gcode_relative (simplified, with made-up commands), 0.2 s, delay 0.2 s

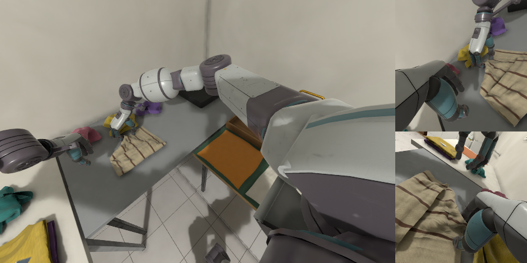R 823 -119 821, 1 -1 -100, 4 100 -1, 34, tips 22 29 153, 29 85 154, 6 81 154. L 728 70 916, 1 0 -100, -94 35 -1, 36, tips 21 -30 153, 30 -86 154, 5 -86 154. Base. Head -45 48. Camera 185 -56 1407, 47 -47 -74, -71 -71 0

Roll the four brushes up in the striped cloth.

T1 G91 G1 X0.0 Y0.0 Z0.0 A0.0 B0.0 C0.0 S19.0
T1 M100 (thumb) -0.1 3.2 0.1
T1 M100 (index) 0.0 -2.5 0.0
T1 M100 (middle) 0.0 -3.2 0.0
T2 G91 G1 X0.0 Y0.0 Z0.0 A0.0 B0.0 C0.0 S36.0
